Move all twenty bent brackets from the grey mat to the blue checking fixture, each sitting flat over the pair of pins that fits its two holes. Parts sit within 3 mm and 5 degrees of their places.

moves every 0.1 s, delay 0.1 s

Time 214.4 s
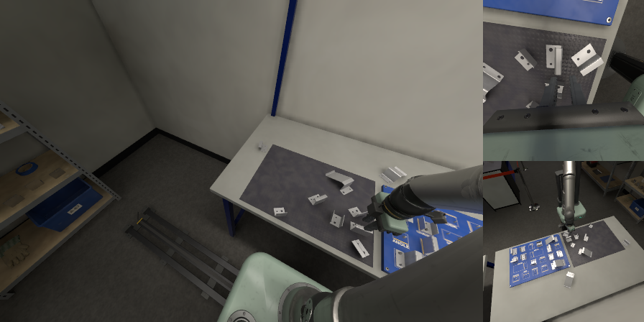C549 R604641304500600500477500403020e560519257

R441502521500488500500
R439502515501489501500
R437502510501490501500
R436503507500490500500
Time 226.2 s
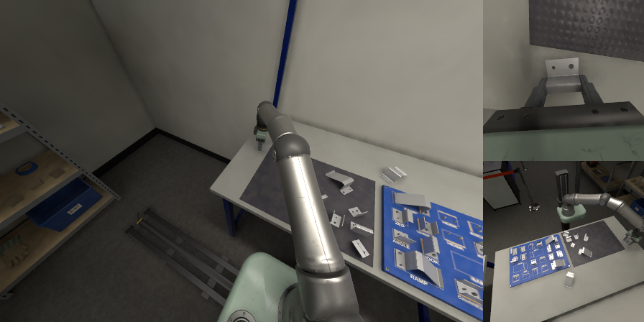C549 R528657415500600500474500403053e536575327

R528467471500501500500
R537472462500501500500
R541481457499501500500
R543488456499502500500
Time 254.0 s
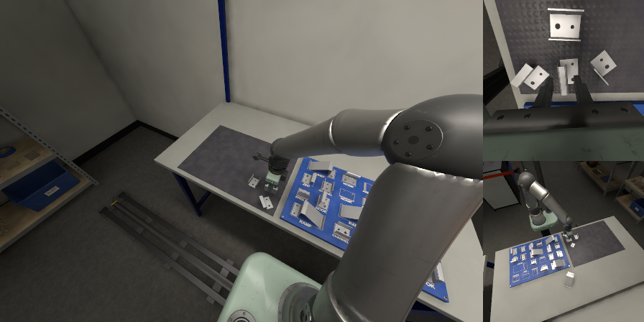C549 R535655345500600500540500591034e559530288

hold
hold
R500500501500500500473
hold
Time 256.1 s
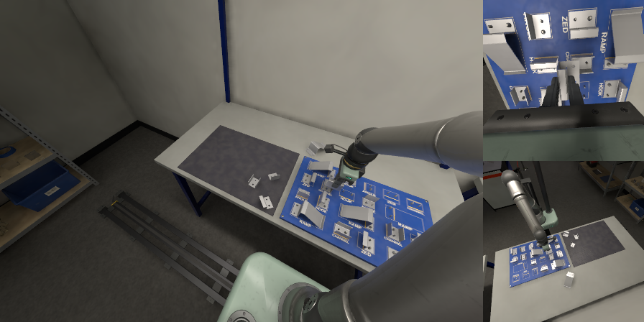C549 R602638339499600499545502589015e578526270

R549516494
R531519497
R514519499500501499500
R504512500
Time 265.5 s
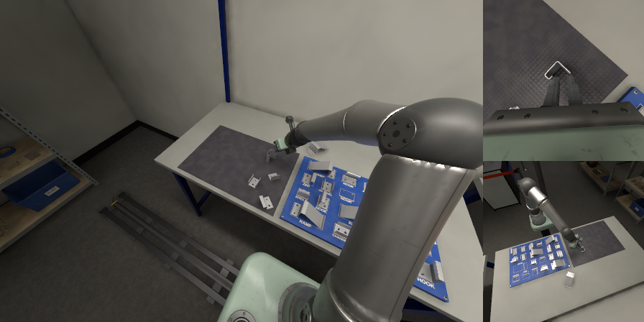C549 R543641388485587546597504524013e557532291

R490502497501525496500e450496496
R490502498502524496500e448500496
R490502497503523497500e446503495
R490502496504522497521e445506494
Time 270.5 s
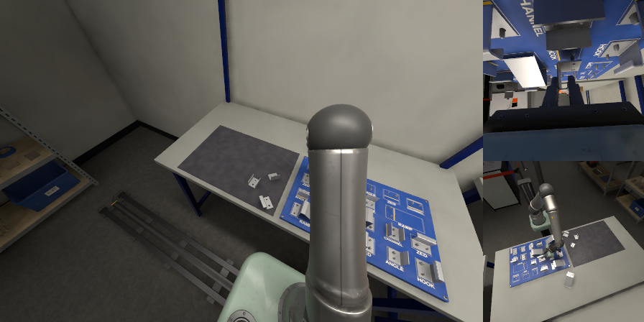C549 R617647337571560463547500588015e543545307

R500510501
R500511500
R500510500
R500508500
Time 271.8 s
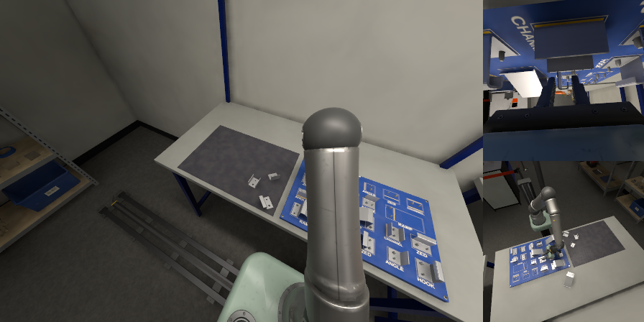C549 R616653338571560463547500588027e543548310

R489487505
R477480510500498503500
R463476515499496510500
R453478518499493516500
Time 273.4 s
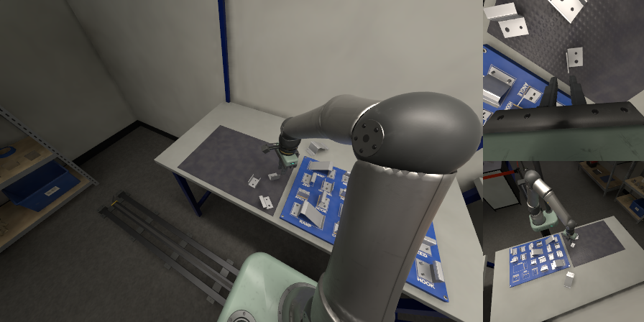C549 R543644360502600499474501597020e550530289

hold
R499501501
hold
hold
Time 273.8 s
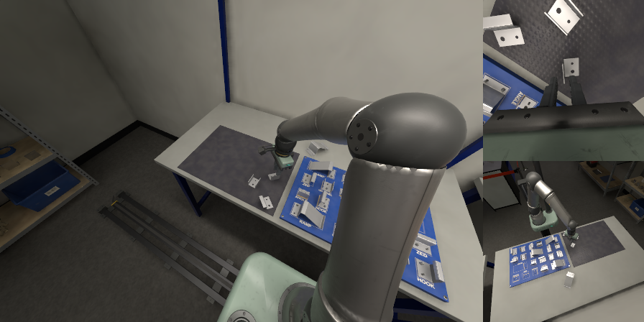C549 R541646360500600500473500596020e549531290

R501515500
R501528500
R501529500
R500523500
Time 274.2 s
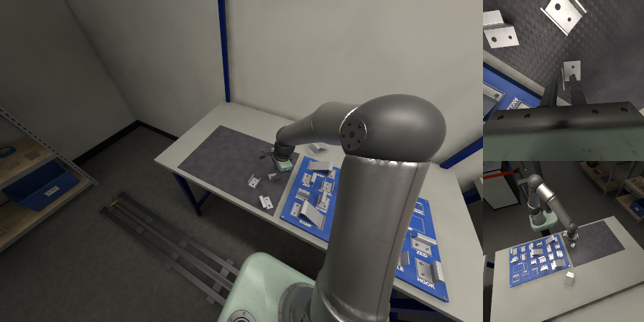C549 R542656360500600500473500596020e550534295

R500513500
R500504500
hold
R500500500500500500480
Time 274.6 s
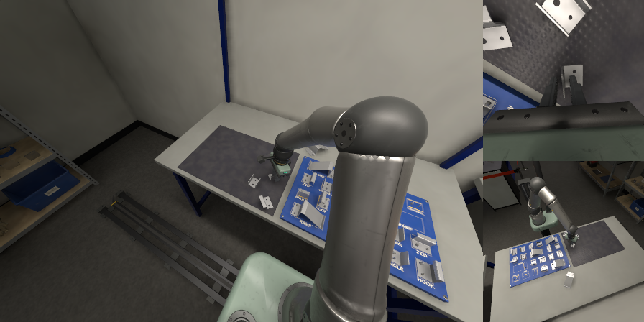C549 R542659360500600500473500596020e550536297

hold
hold
hold
hold
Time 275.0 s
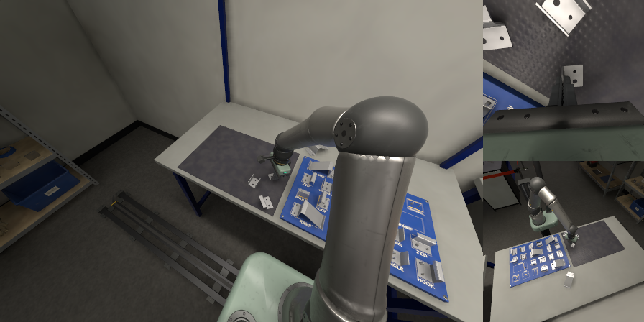C549 R541659360500600500473500596001e550536297

hold
R502487500500503500500
R507474499500508500500e498488484
R522466497500517500500e501485479
R538465496500526500500e507486478
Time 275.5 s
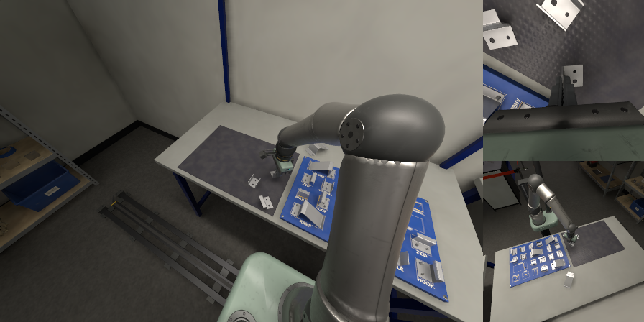C549 R546649360500600500487500599001e550532291

R552472495500533500500e511490482
R557481494500537501500e512495489
R560488494500540501500
R561492493500541500500
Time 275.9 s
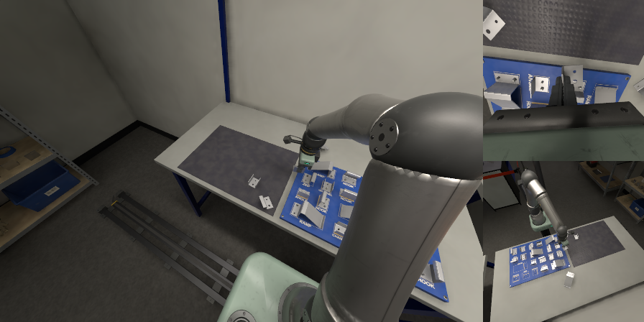C549 R571640358499600501542500591001e555528285

R560496493499542500500
R558498494499542500500
R558500494499542499500
R560500494500542499500
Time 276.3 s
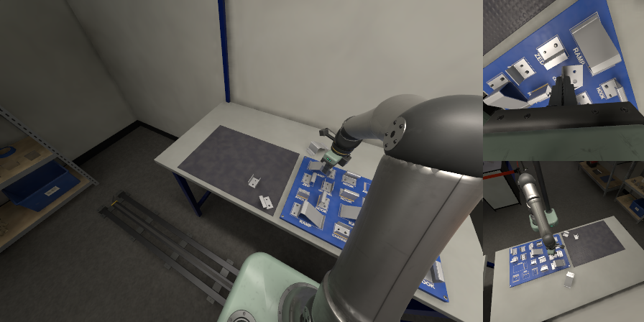C549 R598638355500600500589500546001e561531288

R561500493500542500500
R562501493500541500500
R561504493500538500500e520518519
R560507494500534500500
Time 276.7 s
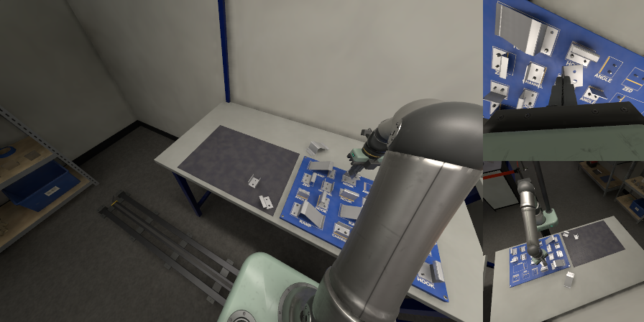C549 R625639353499600500599501484001e570538295

R553513495500528499500
R543519495500521499500
R524521497500511500500
R507520499500503500500
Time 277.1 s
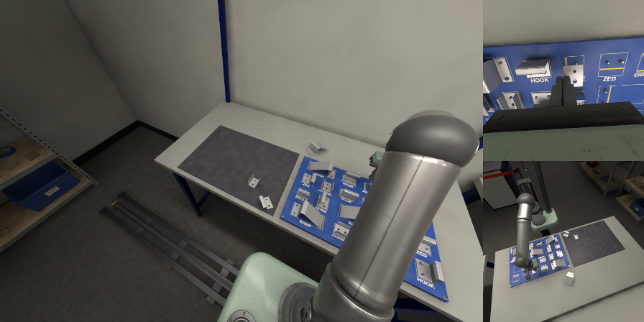C549 R644647351499600500589501453001e580547302

R500512500
hold
hold
hold
R500505501
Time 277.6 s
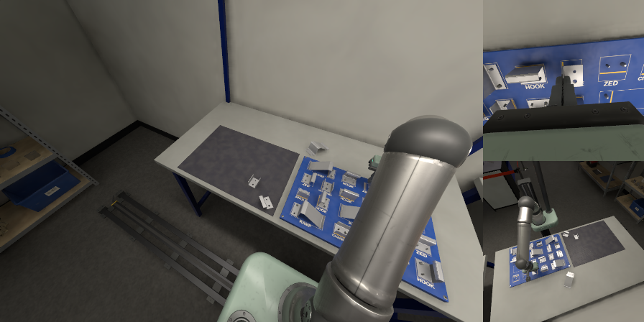C549 R644650351499600500588500453001e581548303

R500510501500500499500
R500511500
R499509500
R500508500
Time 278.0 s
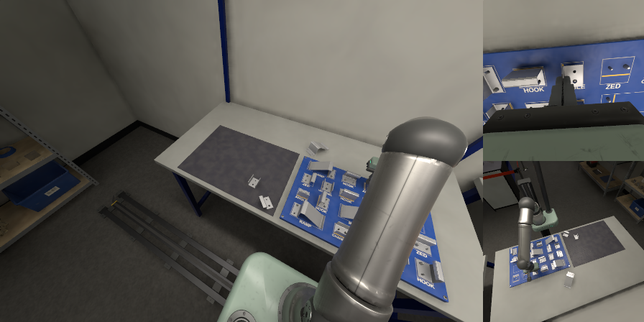C549 R644654351500600500589500453001e581550304

R500507500
hold
hold
hold
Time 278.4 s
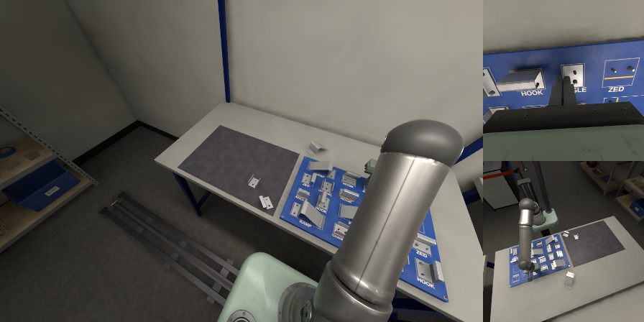C549 R644656351500600500588500453001e582550305

hold
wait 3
R501500500500500500512
hold
R500500500
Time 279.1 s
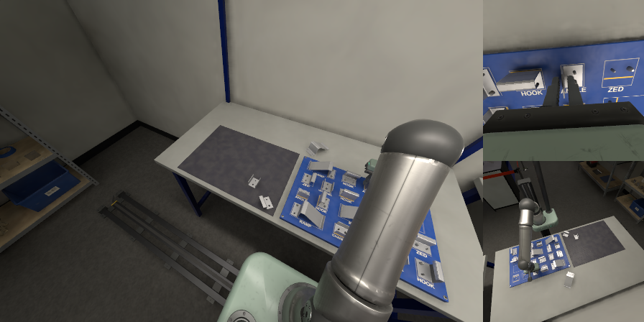C549 R644656351500600500588500453013e582550305

hold
R500493500
R500481500
R497469504500501500500
R492460512500503500500
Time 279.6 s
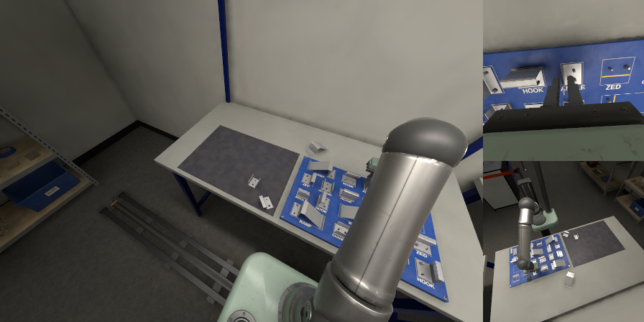C549 R644650351500600500588500453013e580547303

R483465524500507500500
R472481539500511500500
R466496549500514501540
R465503551500516501540e482520525
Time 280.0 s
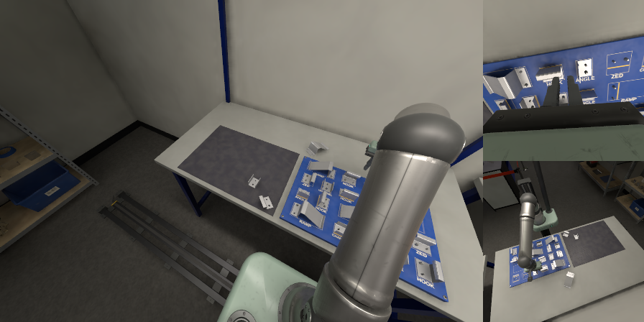C549 R634638365500600500582500442018e573548306

R465505550500517500540e481523526
R464506551500518500523
R465506550500518500500
R466507549500517500500
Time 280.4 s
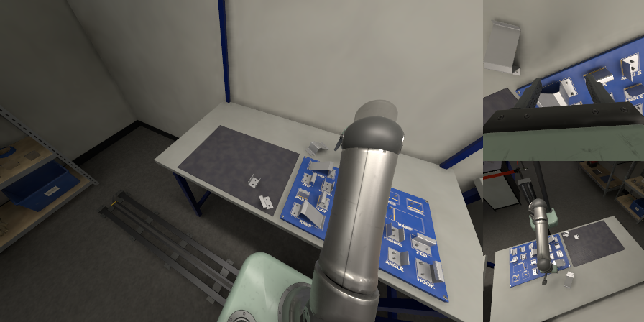C549 R618640387500600500563500422076e566560318

R467507547501514500500
R471508542501511500500
R478509532501508500500
R487511520501505500500
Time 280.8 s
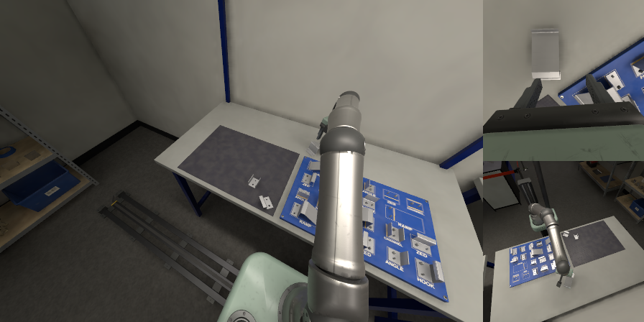C549 R604643406500600500546500411076e564575326

R494509510
hold
R500501500500500501500
hold
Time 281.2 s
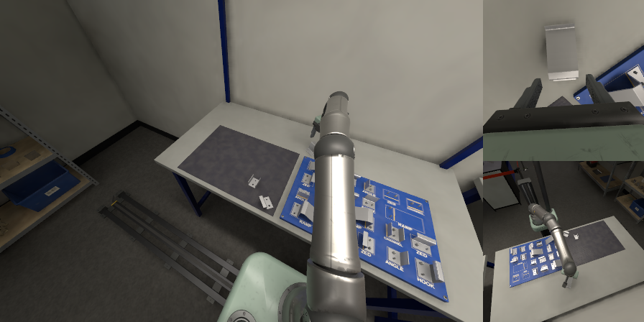C549 R601646410500600500543500410076e564579328

hold
R500513501
R500525501
R500527500
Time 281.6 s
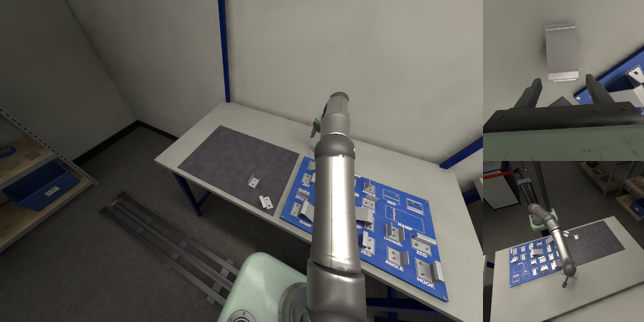C549 R601648410500600500543500410076e565580328

R499520499
R500511500
hold
hold
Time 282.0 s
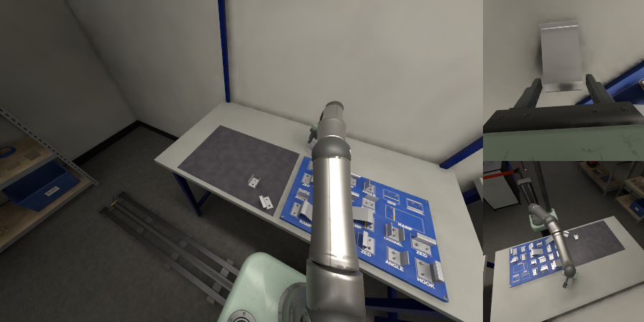C549 R601658410499600500543500410076e564582329

R500500500500500500470
hold
hold
hold
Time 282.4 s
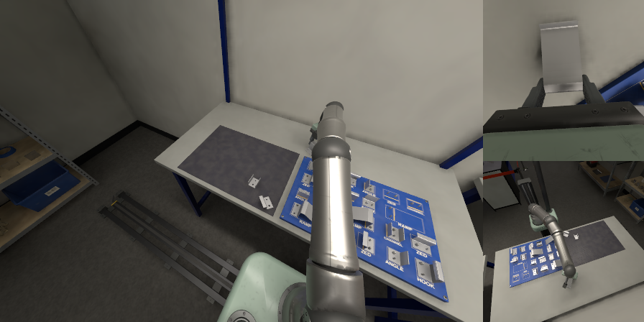C549 R601658410499600500543500410057e564583329

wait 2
R500486499500501500500
R502471496500502500500
R510461483500505500500
R520461469499509500500e494462484
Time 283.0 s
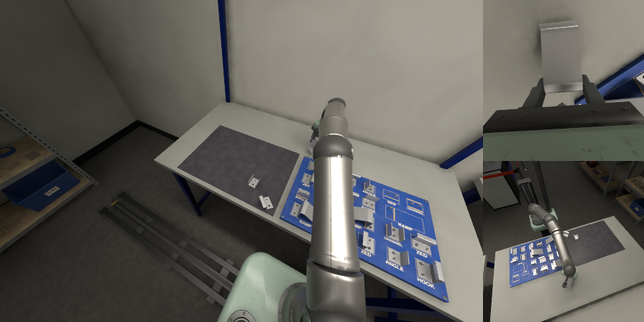C549 R601651410500600500542501409057e564579328

R527468457499512500500
R530480450500514500500
R533489445500516500500
R534493444499516500500
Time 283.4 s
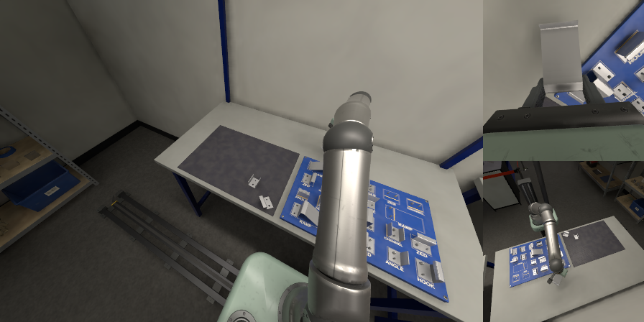C549 R615637389499600501522501402057e563557316

R534497446499516500500
R534499445499517500500
R534500445499518499500
R534500446500518499500e508487486
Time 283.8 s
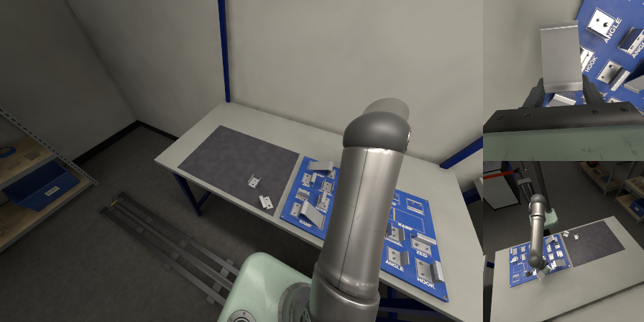C549 R630636364500600500496500400057e566547307

R534501445500517500500e510490487
R534503444499516500500
R534505445500515500500
R533508446500514500500
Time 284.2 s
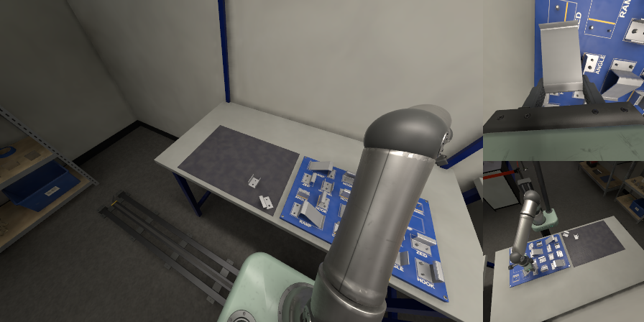C549 R646637340500600500470500405057e572543302

R530511451499512500500
R525515459499509500500
R516518474500506499500
R508518487500503499500
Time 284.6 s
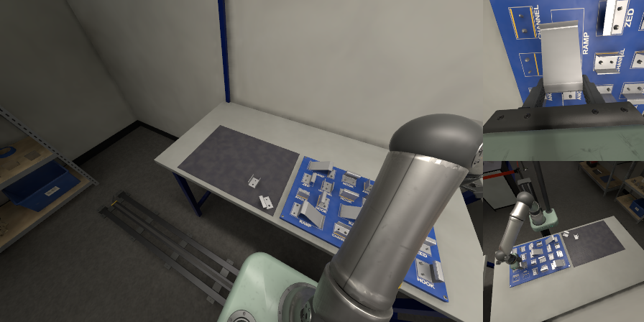C549 R659643320500600500454500411057e581545299

R502511496
R501504499
R500500500
hold
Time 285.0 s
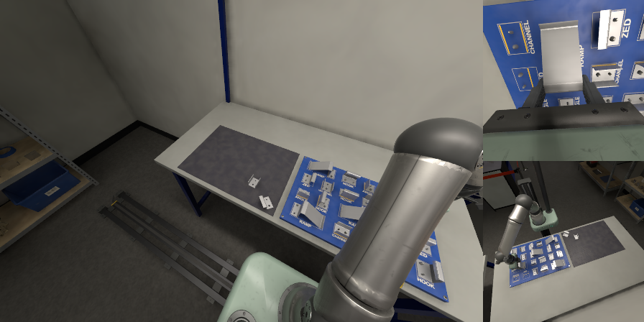C549 R660647318500600500453500412057e582546300

R500500500
R500505500
R499511501
R500512501
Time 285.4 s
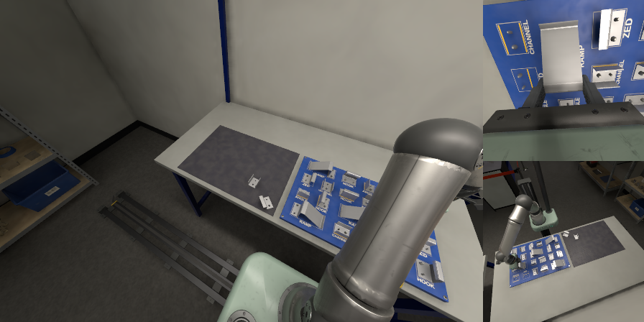C549 R660650318500600500453500412057e583547300

R500509500
R500507500
R500506501
hold
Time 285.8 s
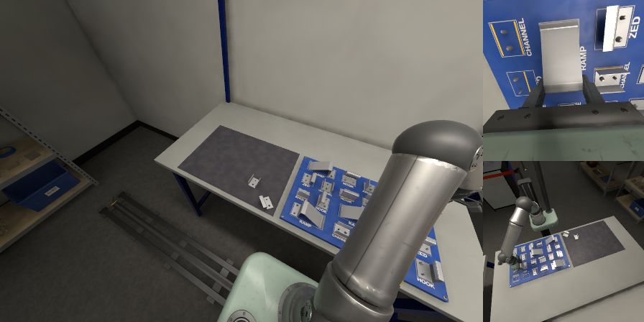C549 R660653318500600500453500412057e584548301

R500501500
hold
hold
R500500500500500500512
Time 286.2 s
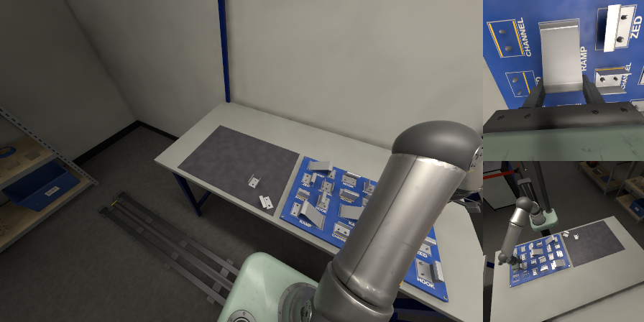C549 R660654318500600500453500412057e584548301

hold
hold
hold
R500498500
R500487500e495497499
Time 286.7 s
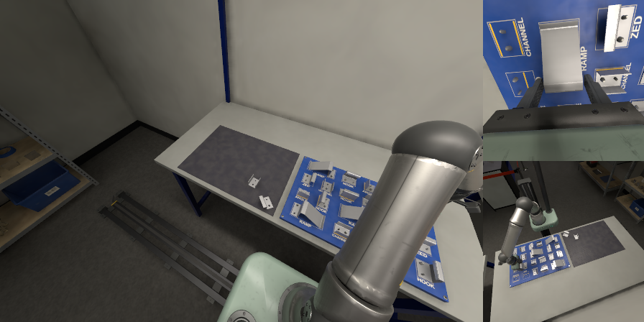C549 R660653318500600500453500412069e584548301

R497475501e489491496
R482469502500498500500
R466470503500496500500
R451480504500494500500
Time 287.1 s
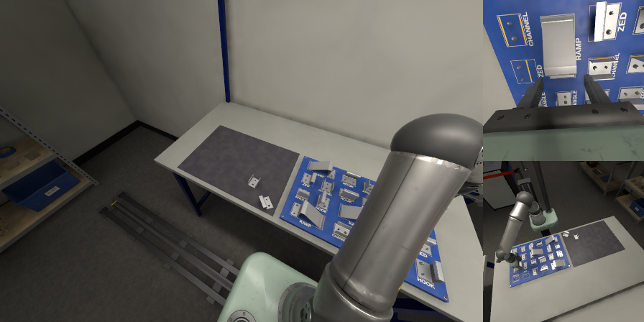C549 R652641319501600500456500410069e574540297

R442492505500492500503
R438498506500490500500
R438500506499489501500
R438502506499489501500
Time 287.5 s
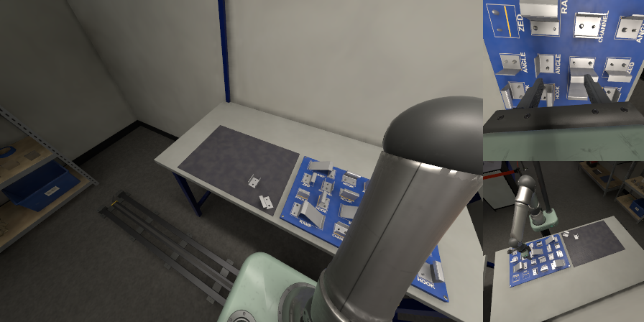C549 R625639321501600500470500405069e558529286

R438503506500489500500e471485476
R438502506500488500500
R438502506499487501500
R438503506500488501500
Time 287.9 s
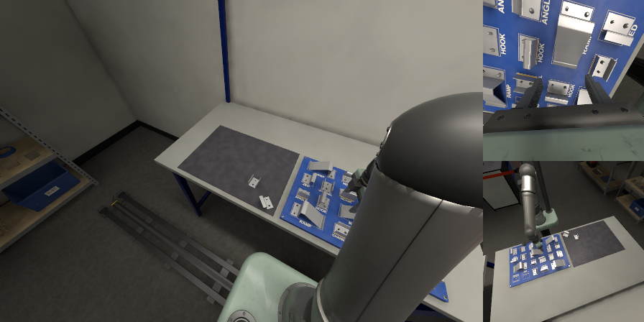C549 R597640323501600500488500401072e547523274

R438502506500488500500
R438502506500488500500
R438503506500488501500
R438503506500488501500
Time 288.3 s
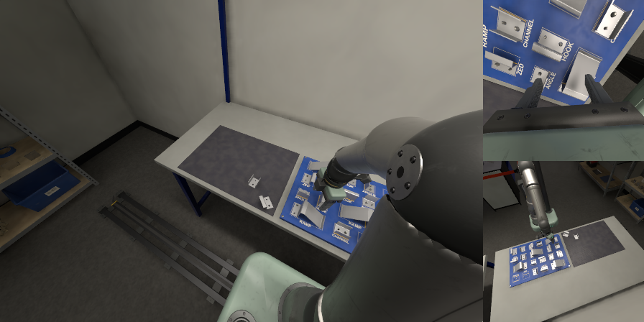C549 R569641325501600500507500400072e542520265

R438503506500489501500
R438503506500490500500
R439503506500491500500
R444504505500492501500
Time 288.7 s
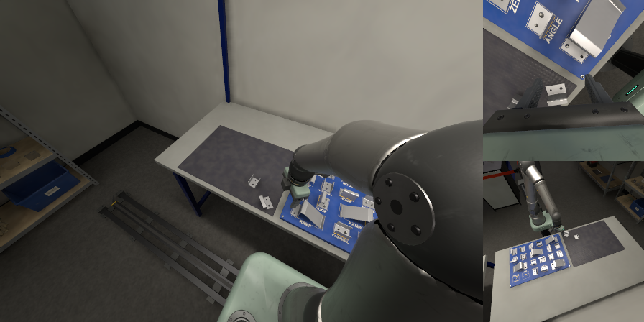C549 R541643327501600500523500403072e536520263

R453505504500493501500e480505504
R467507503
R480509502500498501500
R492506501
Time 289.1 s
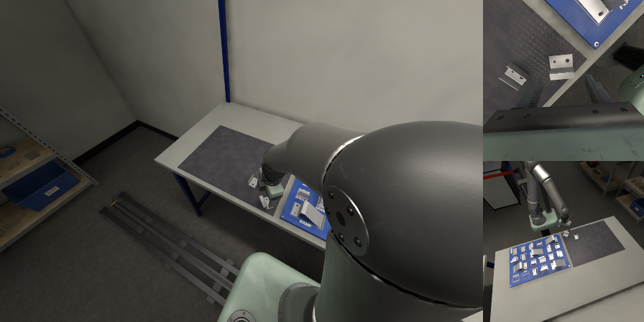C549 R525646328500600500530500404072e529522265

R498502501500500500500
hold
hold
R501510500
